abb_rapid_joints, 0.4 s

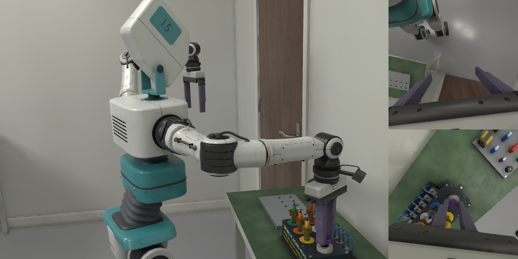R joints 66 102 -70 97 -86 86 74, 310 -588 106, 0 0 -100, -98 -22 0, 28. L joints -21 133 50 107 134 -95 46, 360 255 344, 0 0 -100, 0 100 0, 128. Torso joints 386. Base. Camera -417 -1294 652, 43 87 -23, 89 -45 -5
T_ROB_R: MoveAbsJ [66.0,101.7,-69.9,97.2,-85.7,85.7,73.6], vmax, fine, tool0;
T_ROB_R: g_MoveTo 27.8;
T_ROB_L: MoveAbsJ [-21.2,132.7,49.9,107.4,133.9,-95.0,46.0], vmax, fine, tool0;
T_ROB_L: g_MoveTo 128.0;
Set_torso [385.6];
Set_base [0.0,0.0,0.0];

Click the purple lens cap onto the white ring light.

T_ROB_R: g_MoveTo 41.2;
T_ROB_L: MoveAbsJ [-21.2,132.7,49.9,107.5,133.8,-95.0,46.0], vmax, fine, tool0;
Set_base [-0.1,0.0,0.0];
